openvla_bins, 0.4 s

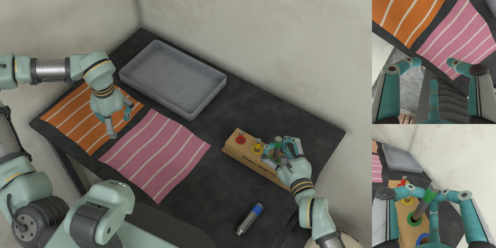R 270 49 1199, -21 -73 64, 98 -18 11, 10, tips 0 -26 130, 4 3 130, -7 4 130. L -211 -2 1230, 5 58 81, 84 -46 28, 60, tips 0 38 147, 33 -19 147, -33 -19 147. Base. Camera 1153, -5 -58 -81

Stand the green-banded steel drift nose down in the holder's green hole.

129 130 135 128 128 128 15 128 128 128 128 128 128 128 128 128 128 128 128 128 128 128 108 128 128 128 128 128 128 128 128 128 128 128 128
